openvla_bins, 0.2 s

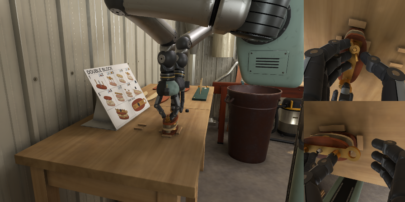R 109 34 1025, -11 99 -9, 30 12 95, 60, tips 0 -39 145, 23 37 147, 0 38 147, -23 38 147. L 69 57 911, 4 97 25, -98 -1 19, 14, tips 0 19 145, 23 -14 147, 0 -12 146, -23 -12 147. Base. Camera 361, 0 -97 -24

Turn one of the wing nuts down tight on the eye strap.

128 128 128 128 128 128 91 128 128 128 128 128 128 128 128 128 128 128 128 129 128 128 128 137 130 13 128 126 128 128 125 129 128 130 128 128 131 128 128 128 128
